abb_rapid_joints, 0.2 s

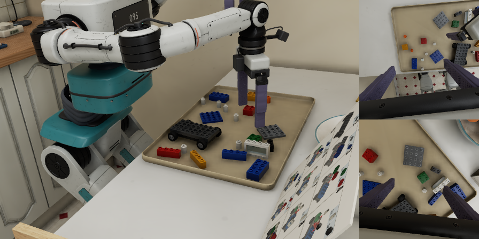R joints 95 17 -89 78 -86 93 28, 513 -60 849, 0 0 -100, 55 -84 0, 128. L joints 133 32 -105 94 126 -97 59, 416 143 1035, 0 0 -100, 0 -100 0, 128. Torso joints 238. Base. Camera 744 -976 1310, -39 80 -45, 91 40 -7
T_ROB_R: MoveAbsJ [95.2,16.8,-89.4,77.8,-85.6,93.2,27.8], vmax, fine, tool0;
T_ROB_R: g_MoveTo 128.0;
T_ROB_L: MoveAbsJ [133.1,32.3,-104.7,94.3,126.4,-97.1,59.5], vmax, fine, tool0;
T_ROB_L: g_MoveTo 128.0;
Set_torso [237.9];
Set_base [0.0,0.0,0.0];

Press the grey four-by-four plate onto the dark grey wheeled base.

T_ROB_R: MoveAbsJ [94.0,11.7,-89.9,70.8,-86.6,92.0,25.8], vmax, fine, tool0;
T_ROB_R: g_MoveTo 88.0;
T_ROB_L: MoveAbsJ [131.0,35.1,-105.3,100.6,124.0,-93.6,61.1], vmax, fine, tool0;
T_ROB_L: g_MoveTo 92.0;
Set_base [-0.1,0.0,0.0];
